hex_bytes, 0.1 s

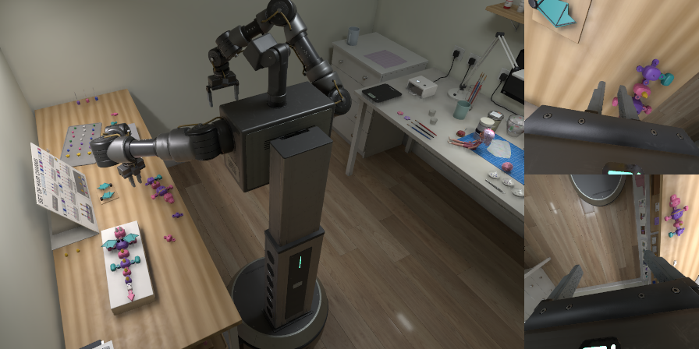R -169 882 1437, 0 100 0, -89 0 -46, 110. L -589 1222 1271, 0 100 0, 68 0 74, 24. Base. Camera 1299, 0 68 73, 100 0 0

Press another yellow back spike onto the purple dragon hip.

80080080080080080000082E6D37D67F67FB5F7C6F800800800
